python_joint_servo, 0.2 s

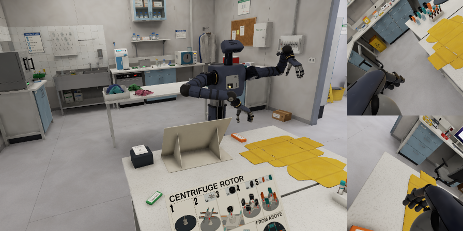R joints 84 56 -94 114 100 -48 -28, 453 -126 146, 0 3 -100, 20 98 2, 62, tips 15 10 125, 21 86 125, 4 88 125, -12 88 122, -28 90 109. L joints -47 84 94 126 96 -98 31, 354 401 403, 0 0 -100, -100 0 0, 96, tips 15 12 123, 21 -106 124, 4 -106 125, -13 -107 122, -28 -104 102. Torso joints 723. Base. Camera 1648 -1074 726, -89 31 -34, 35 94 -5
right.servo_j([1.460, 0.978, -1.643, 1.988, 1.747, -0.830, -0.482])
right.gripper.move(0.062)
right.move_thumb(0.015, 0.010, 0.125)
right.move_index(0.021, 0.086, 0.125)
right.move_middle(0.004, 0.088, 0.125)
right.move_ring(-0.012, 0.088, 0.122)
right.move_little(-0.028, 0.090, 0.109)
left.servo_j([-0.828, 1.471, 1.649, 2.196, 1.669, -1.719, 0.534])
left.gripper.move(0.096)
left.move_thumb(0.015, 0.012, 0.123)
left.move_index(0.021, -0.106, 0.124)
left.move_middle(0.004, -0.106, 0.125)
left.move_ring(-0.013, -0.107, 0.122)
left.move_little(-0.028, -0.104, 0.102)
torso.move(0.723)
base.move(0.000, 0.000, 0.000)

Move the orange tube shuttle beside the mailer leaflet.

right.servo_j([1.339, 0.978, -1.639, 1.910, 1.826, -0.837, -0.785])
right.gripper.move(0.061)
right.move_thumb(0.015, 0.011, 0.125)
right.move_index(0.021, 0.084, 0.125)
right.move_middle(0.004, 0.086, 0.125)
right.move_ring(-0.012, 0.087, 0.122)
right.move_little(-0.028, 0.087, 0.109)
